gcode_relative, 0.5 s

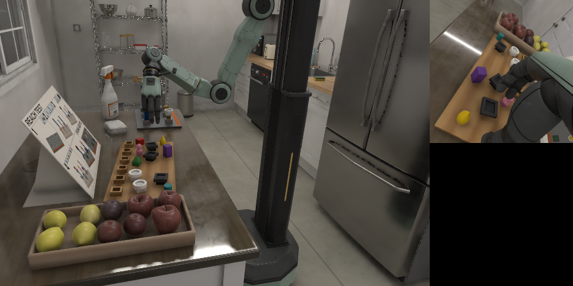R 540 133 1049, 0 4 -100, 14 99 4, 72, tips 19 10 149, 31 101 150, 8 101 150, -13 48 79. Base. Camera 609 1398 1462, -23 -89 -39, -97 23 4

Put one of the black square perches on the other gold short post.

G91 G1 X21.5 Y53.5 Z-56.7 A-0.2 B0.1 C14.8 S72.2
